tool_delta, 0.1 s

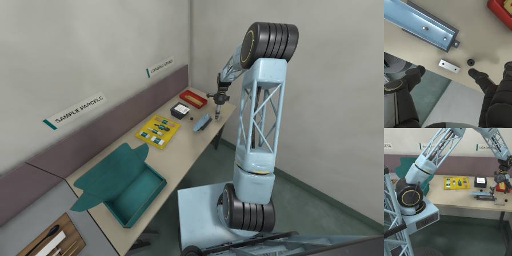R 207 714 770, -1 100 1, 21 -1 98, 104, tips 0 -67 176, 30 124 157, 0 60 178, -30 125 157. Camera 819, 0 77 64, 100 0 0

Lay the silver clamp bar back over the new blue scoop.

R484505504501499532495t500500501i500499501m500493500r500499501
